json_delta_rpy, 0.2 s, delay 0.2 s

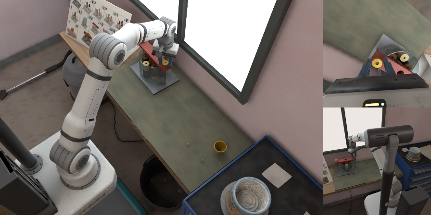R 657 156 197, 0 0 -100, -54 84 0, 37. Base. Camera 8 -555 1285, 36 41 -84, 75 -66 0

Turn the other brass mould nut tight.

{"arm": {"position": {"x": 0.1, "y": -0.1, "z": 0.5}, "rotation": {"roll": 0.0, "pitch": 0.0, "yaw": 25.3}}}
